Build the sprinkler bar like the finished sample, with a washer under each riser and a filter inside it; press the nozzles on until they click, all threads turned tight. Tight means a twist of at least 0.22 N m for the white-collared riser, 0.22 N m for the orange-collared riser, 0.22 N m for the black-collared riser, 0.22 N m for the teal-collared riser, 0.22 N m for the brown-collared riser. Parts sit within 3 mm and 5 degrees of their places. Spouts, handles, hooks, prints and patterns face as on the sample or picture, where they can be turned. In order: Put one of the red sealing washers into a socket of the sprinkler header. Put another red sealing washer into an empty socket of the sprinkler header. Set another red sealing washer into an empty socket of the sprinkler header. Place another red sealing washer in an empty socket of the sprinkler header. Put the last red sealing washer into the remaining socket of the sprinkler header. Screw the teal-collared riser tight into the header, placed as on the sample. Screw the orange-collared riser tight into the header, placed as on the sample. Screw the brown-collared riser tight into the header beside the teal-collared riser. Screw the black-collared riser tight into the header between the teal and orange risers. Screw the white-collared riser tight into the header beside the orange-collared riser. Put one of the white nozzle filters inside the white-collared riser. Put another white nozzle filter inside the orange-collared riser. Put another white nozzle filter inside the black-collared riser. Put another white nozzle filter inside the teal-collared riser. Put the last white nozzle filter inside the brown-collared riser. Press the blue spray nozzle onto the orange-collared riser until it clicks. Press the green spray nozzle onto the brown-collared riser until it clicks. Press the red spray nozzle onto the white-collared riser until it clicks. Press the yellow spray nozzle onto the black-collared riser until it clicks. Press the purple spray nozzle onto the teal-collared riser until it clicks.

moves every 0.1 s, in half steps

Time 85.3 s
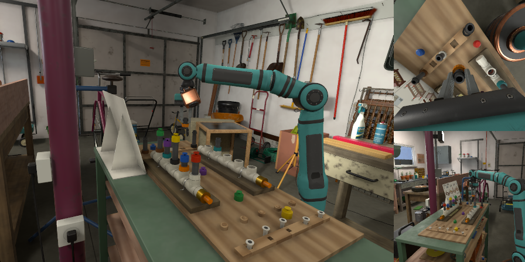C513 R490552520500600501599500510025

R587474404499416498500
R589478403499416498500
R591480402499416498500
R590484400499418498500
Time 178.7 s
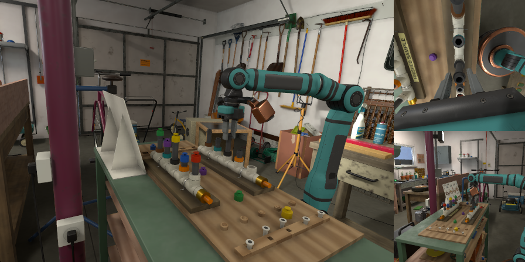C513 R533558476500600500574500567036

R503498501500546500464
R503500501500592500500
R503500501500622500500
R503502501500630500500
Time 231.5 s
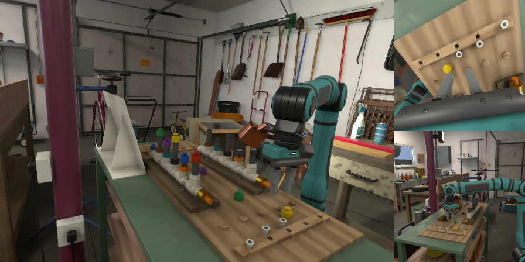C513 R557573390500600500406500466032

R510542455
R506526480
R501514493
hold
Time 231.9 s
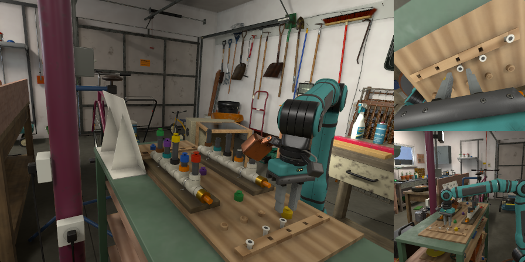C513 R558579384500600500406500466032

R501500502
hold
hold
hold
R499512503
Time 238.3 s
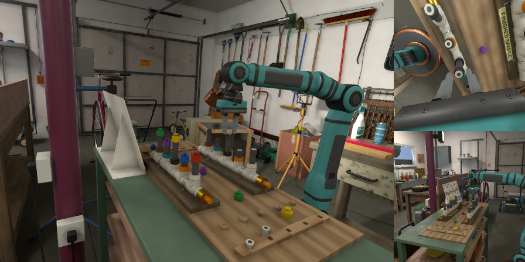C513 R533553476500600500406500466032

hold
R504494498
R505484491
R506474480
R507478448
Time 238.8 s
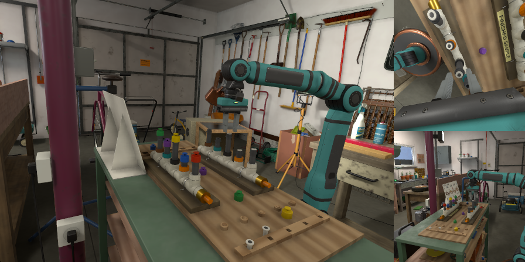C513 R534550474500600500406500466032

R511492415
R514508389
R516518380
R516524375
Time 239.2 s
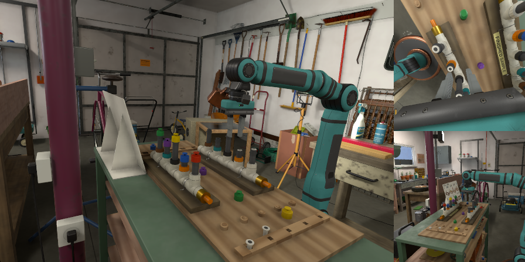C513 R536552454500600501406500466032

R515528373
R516528375
R514530376
R514532376
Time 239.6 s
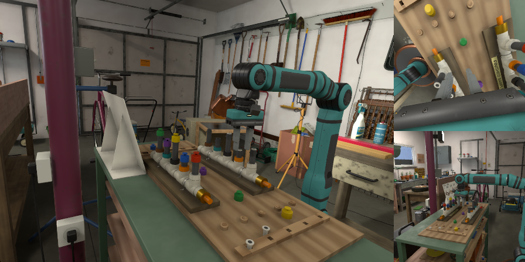C513 R538557432500600501406500466032

R514534376
R515536378
R515536378
R515538378
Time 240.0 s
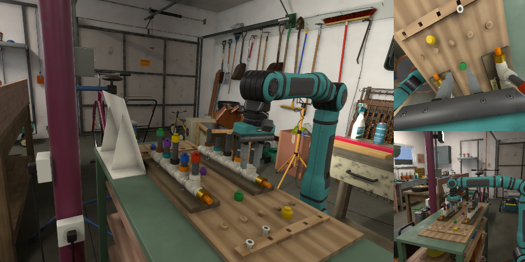C513 R540563413500600501406500466032

R515540378
R514540380
R513542383
R512544390
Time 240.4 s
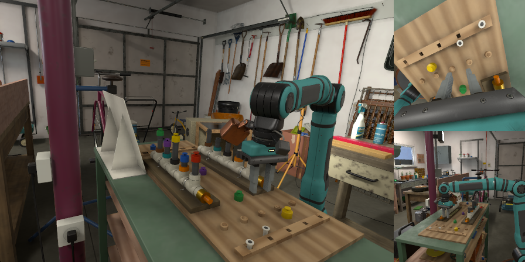C513 R543571388500600501406500466032

R511544402
R510538427
R506532453
R505520478
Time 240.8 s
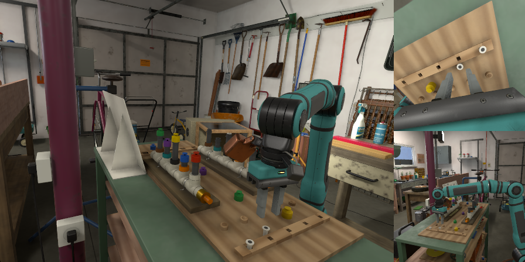C513 R545579375500600501406500466032

R501510493
R501502502
hold
hold
R501498502
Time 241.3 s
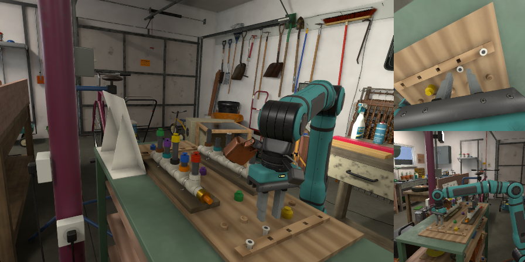C513 R545580375500600500406500466032

hold
hold
R500512504
R498524505
R498532505
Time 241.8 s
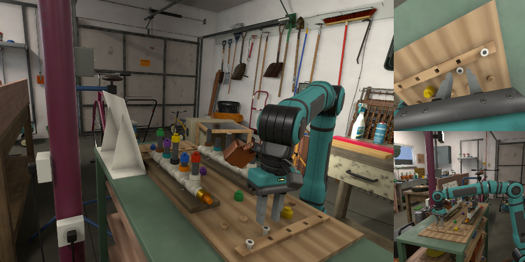C513 R545583375500600500406500466032

R499530503
R499522503
R501516502
hold
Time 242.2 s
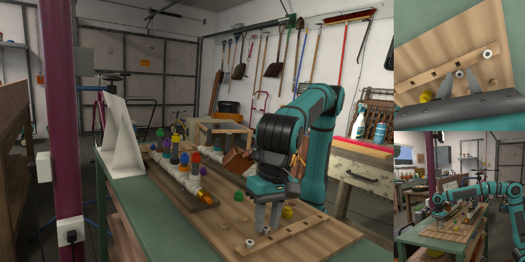C513 R544587375500600500406500466032

hold
hold
R500496504500500500483
hold
hold
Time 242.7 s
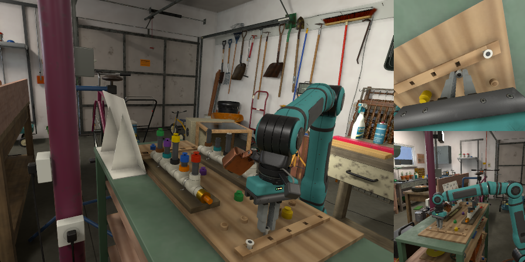C513 R544587375500600500406500466017

R501498502
R501494502
R501472502
R501446506
R498424528
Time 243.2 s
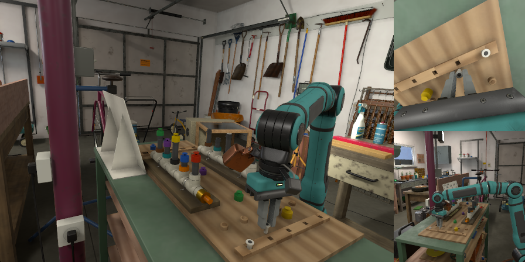C513 R544583375500600500406500466017

R492416554
R486418584
R484426603
R483434614
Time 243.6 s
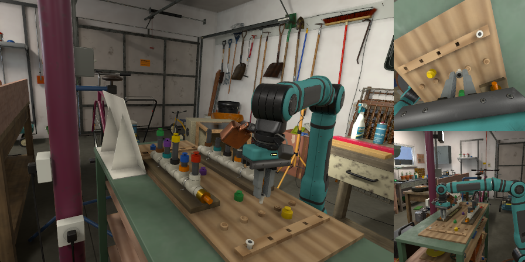C513 R542569387500600500406500466017

R483440619
R481444619
R480448622
R481452624
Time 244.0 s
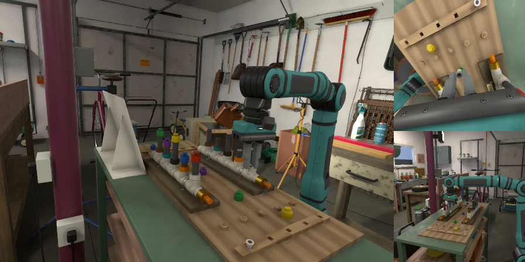C513 R539560406500600500406500466017

R481454624
R481458624
R479460625
R480462627
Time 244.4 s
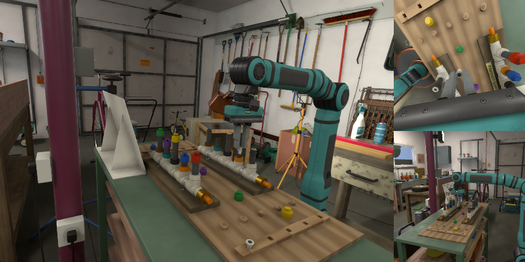C513 R535552430500600500406500466017

R481464628
R481466628
R481470628
R481476628
